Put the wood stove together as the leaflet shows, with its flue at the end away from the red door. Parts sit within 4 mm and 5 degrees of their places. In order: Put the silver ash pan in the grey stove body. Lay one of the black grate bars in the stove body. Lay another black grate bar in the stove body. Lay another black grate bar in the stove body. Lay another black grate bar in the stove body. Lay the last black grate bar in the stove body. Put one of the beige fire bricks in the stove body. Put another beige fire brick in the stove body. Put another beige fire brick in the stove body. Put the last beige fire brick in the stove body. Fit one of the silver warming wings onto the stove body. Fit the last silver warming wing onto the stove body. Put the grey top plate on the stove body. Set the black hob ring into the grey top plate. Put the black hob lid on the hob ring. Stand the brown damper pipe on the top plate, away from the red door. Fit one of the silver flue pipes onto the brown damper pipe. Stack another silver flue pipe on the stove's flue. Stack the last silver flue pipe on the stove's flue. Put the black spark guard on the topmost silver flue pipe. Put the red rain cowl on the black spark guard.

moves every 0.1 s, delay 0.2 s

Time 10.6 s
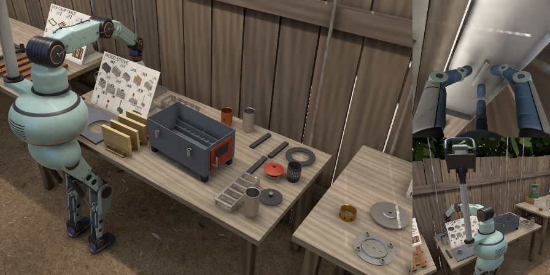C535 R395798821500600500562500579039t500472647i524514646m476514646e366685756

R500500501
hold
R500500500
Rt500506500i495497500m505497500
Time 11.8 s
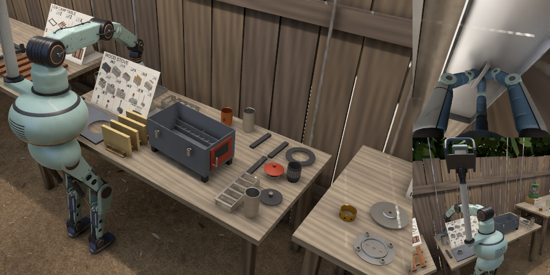C535 R395800821500600500561499579011t500486647i511507646m489507646e366688756

Rt500517490i486488490m514488490
Rt500516491i489489492m511489492
Ri490489492m510489492
hold
R500497500t500515492i491489493m509489493
R500487500i492489493m508488493
R500474500
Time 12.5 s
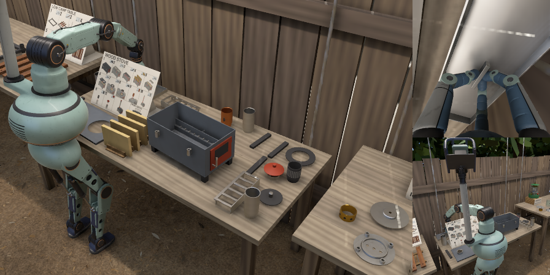C535 R395800821500600500561500579004t500487646i506506644m494506644e366688756

R501458499t500514493i489491492m512491492
R502445497i489492492m511492492
R503437495t500514493i490492493m510492493
R505433492t500513493
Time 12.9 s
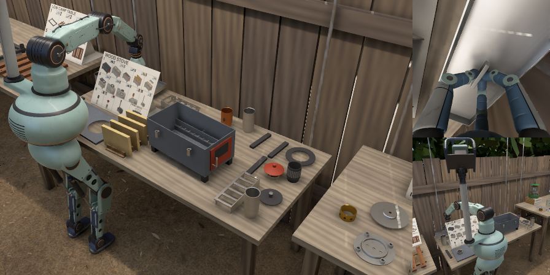C535 R396790821501600501561499579004t500487647i506505644m494505644e366676756

R508434488i491493494m509493494
R511434484t500512494m508493494
R514438479499501501500i492493494
R518443474
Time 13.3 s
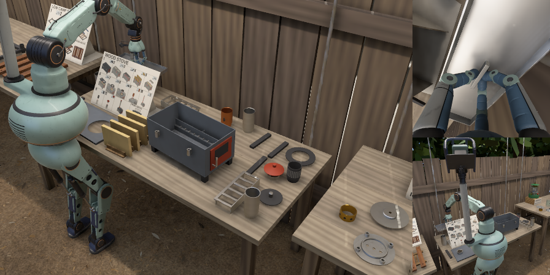C535 R398762818501600501561499579004t500487647i506506644m494506644e366652751

R524448467499501500500
R529455461
R533465455
R536475451
